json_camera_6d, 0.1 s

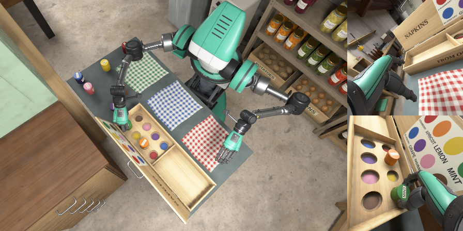R -265 46 1253, -5 38 92, 6 92 -38, 42, tips 15 16 124, 24 74 125, 7 73 125, -10 42 56, -22 42 51. L 244 181 1136, -23 61 75, 47 -61 64, 96, tips 15 12 123, 21 -106 124, 4 -106 125, -13 -107 122, -28 -104 102. Base. Camera 1264, 5 -37 -93
{"right": {"position": [-0.265, 0.046, 1.253], "rotation": [0.997, -0.033, 0.066, 0.055, 0.924, -0.379], "gripper": 0.042, "thumb": [0.015, 0.016, 0.124], "index": [0.024, 0.074, 0.125], "middle": [0.007, 0.073, 0.125], "ring": [-0.010, 0.042, 0.056], "little": [-0.022, 0.042, 0.051]}, "left": {"position": [0.244, 0.181, 1.136], "rotation": [-0.849, -0.506, 0.149, 0.473, -0.606, 0.639], "gripper": 0.096, "thumb": [0.015, 0.012, 0.123], "index": [0.021, -0.106, 0.124], "middle": [0.004, -0.106, 0.125], "ring": [-0.013, -0.107, 0.122], "little": [-0.028, -0.104, 0.102]}, "base": [0.000, 0.000, 0.000]}

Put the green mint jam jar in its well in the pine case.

{"right": {"position": [-0.265, 0.046, 1.254], "rotation": [0.997, -0.032, 0.066, 0.055, 0.924, -0.379], "gripper": 0.047, "thumb": [0.015, 0.013, 0.124], "index": [0.024, 0.077, 0.125], "middle": [0.007, 0.076, 0.126], "ring": [-0.010, 0.042, 0.056], "little": [-0.021, 0.041, 0.051]}, "left": {"position": [0.244, 0.181, 1.136], "rotation": [-0.849, -0.506, 0.149, 0.473, -0.606, 0.639], "gripper": 0.096, "thumb": [0.015, 0.012, 0.123], "index": [0.021, -0.106, 0.124], "middle": [0.004, -0.106, 0.125], "ring": [-0.013, -0.107, 0.122], "little": [-0.028, -0.104, 0.102]}, "base": [0.000, 0.000, 0.000]}
